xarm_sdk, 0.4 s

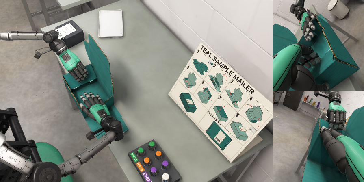R 420 -120 827, -20 48 -85, 9 88 48, 28, tips 50 105 74, 27 144 97, 4 153 102, -17 145 97, -40 124 84. L 460 92 875, 32 -14 -94, 1 99 -15, 52, tips 15 -14 124, 21 -80 125, 4 -80 125, -13 -81 121, -27 -83 109. Base. Camera 244 -849 1947, 30 53 -79, 86 -51 -1
right.set_servo_cartesian([419.6, -120.2, 826.6, 150.9, -12.5, -178.9])
right.set_gripper_position(249)
right.move_thumb(50.0, 105.2, 74.0)
right.move_index(26.8, 143.8, 96.9)
right.move_middle(3.9, 152.9, 102.3)
right.move_ring(-17.3, 144.9, 97.2)
right.move_little(-39.8, 124.3, 83.8)
left.set_servo_cartesian([459.9, 92.1, 874.8, -171.2, 18.3, -177.6])
left.set_gripper_position(457)
left.move_thumb(15.2, -13.8, 124.1)
left.move_index(20.9, -80.3, 125.0)
left.move_middle(3.7, -80.5, 125.1)
left.move_ring(-12.7, -80.8, 121.5)
left.move_little(-27.3, -83.2, 109.3)
base.move(0.0, 0.0, 0.0)

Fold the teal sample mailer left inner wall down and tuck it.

right.set_servo_cartesian([418.8, -120.3, 820.4, 151.3, -13.1, -178.9])
right.set_gripper_position(258)
right.move_thumb(49.6, 104.0, 76.2)
right.move_index(26.6, 143.3, 97.1)
right.move_middle(4.0, 152.8, 102.7)
right.move_ring(-17.2, 144.9, 97.2)
right.move_little(-40.4, 123.7, 84.7)
left.set_servo_cartesian([460.6, 92.7, 870.2, -172.7, 19.4, -177.8])
left.set_gripper_position(452)
left.move_thumb(15.1, -13.5, 123.8)
left.move_index(21.1, -79.7, 125.0)
left.move_middle(3.7, -80.7, 125.1)
left.move_ring(-12.7, -80.7, 121.5)
left.move_little(-27.2, -83.6, 109.3)
base.move(0.1, 0.0, 0.0)
